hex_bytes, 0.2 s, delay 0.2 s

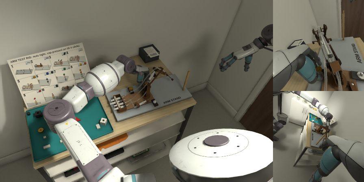R 606 793 903, -1 100 0, -100 -1 -1, 119, tips 21 -14 152, 30 130 154, 6 130 155. L 81 953 918, 16 98 -11, -55 -1 -83, 23, tips 24 -34 153, 33 -78 153, 9 -77 153. Base. Camera 1015, 3 75 67, 100 -4 0

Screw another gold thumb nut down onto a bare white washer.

80080080080080080000080080080080080080080080080080180B7FC82C80F6C8CF68047CD7F48018157FA8008077F9800800800
